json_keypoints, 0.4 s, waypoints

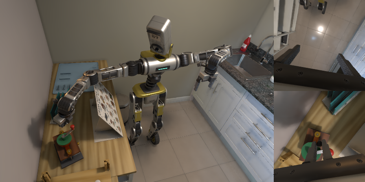R 283 -722 208, -23 -21 -95, -66 75 0, 16. L 366 171 343, 0 0 -100, 0 100 0, 110. Base. Camera 1002 -626 1047, -68 33 -66, 37 92 8
{"right": {"points": [310.5, -697.1, 322.2, 294.9, -735.4, 208.1, 271.0, -708.5, 208.0]}, "left": {"points": [365.8, 171.5, 462.7, 365.9, 236.5, 342.7, 366.0, 106.5, 342.7]}, "base": [0.0, 0.0, 0.000]}

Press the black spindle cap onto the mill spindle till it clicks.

{"right": {"points": [351.4, -692.7, 342.1, 337.2, -728.2, 227.9, 321.0, -715.8, 227.9]}, "left": {"points": [365.7, 171.5, 462.7, 365.8, 236.4, 342.7, 365.9, 106.4, 342.8]}}
